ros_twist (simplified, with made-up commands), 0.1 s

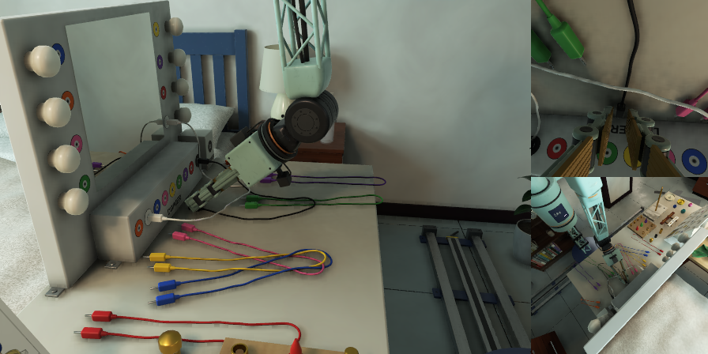R 895 20 33, 75 -16 -64, 21 98 0, 21. Camera 585 869 479, 17 -90 -41, -98 -17 -2

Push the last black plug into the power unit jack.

twist: {linear: {x: 0.004, y: -0.003, z: -0.012}, angular: {x: 0.00, y: 0.00, z: 0.00}}
gripper: {position: 0.021}
